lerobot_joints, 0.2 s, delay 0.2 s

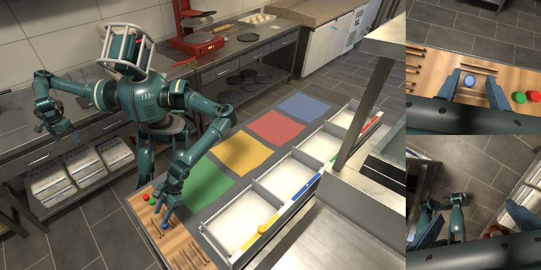R joints -6 111 22 129 -64 88 -137, 312 -323 184, 0 0 -100, 0 -100 0, 110. L joints 103 53 -112 87 -75 45 -11, 600 245 91, 44 -37 -82, -65 -76 0, 46. Torso joints 351. Base. Camera 1000 552 876, -73 -19 -65, -18 98 -9
{"right_j1.pos": -6.2, "right_j2.pos": 111.1, "right_j3.pos": 22.0, "right_j4.pos": 128.5, "right_j5.pos": -64.3, "right_j6.pos": 88.3, "right_j7.pos": -136.6, "right_grip.pos": 100, "left_j1.pos": 102.9, "left_j2.pos": 52.7, "left_j3.pos": -111.5, "left_j4.pos": 87.4, "left_j5.pos": -74.9, "left_j6.pos": 44.6, "left_j7.pos": -11.5, "left_grip.pos": 42, "t1.pos": 350.9, "forward.pos": 0.0, "left.pos": 0.0, "turn_left.pos": 0.0}

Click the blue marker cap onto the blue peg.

{"right_j1.pos": -6.2, "right_j2.pos": 111.0, "right_j3.pos": 22.0, "right_j4.pos": 128.5, "right_j5.pos": -64.3, "right_j6.pos": 88.3, "right_j7.pos": -136.6, "right_grip.pos": 100, "left_j1.pos": 100.5, "left_j2.pos": 52.3, "left_j3.pos": -111.9, "left_j4.pos": 86.9, "left_j5.pos": -75.9, "left_j6.pos": 42.2, "left_j7.pos": -11.6, "left_grip.pos": 42, "t1.pos": 350.9, "forward.pos": -0.2, "left.pos": 0.0, "turn_left.pos": 0.0}
